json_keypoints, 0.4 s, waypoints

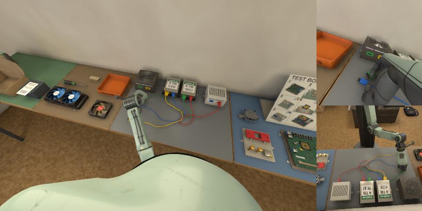R 559 385 14, 8 29 -95, 100 -5 7, 12, tips 22 34 129, 23 79 130, 8 52 90, -13 49 80. Base. Head 23 54. Camera 98 28 743, 55 23 -81, 39 -92 0
{"arm": {"points": [548.9, 350.6, 128.7, 542.9, 386.2, 13.1, 575.1, 384.4, 15.4], "thumb": [22.4, 34.0, 128.7], "index": [23.2, 78.5, 130.4], "middle": [7.9, 52.1, 89.8], "ring": [-13.3, 48.5, 79.9]}, "base": [0.0, 0.0, 0.000], "head": [0.397, 0.936]}

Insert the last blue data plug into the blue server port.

{"arm": {"points": [539.4, 357.4, 116.2, 533.2, 393.0, 0.6, 565.5, 391.5, 2.9], "thumb": [22.4, 33.7, 128.7], "index": [23.3, 78.5, 130.4], "middle": [7.8, 52.1, 89.9], "ring": [-13.3, 48.8, 80.2]}}
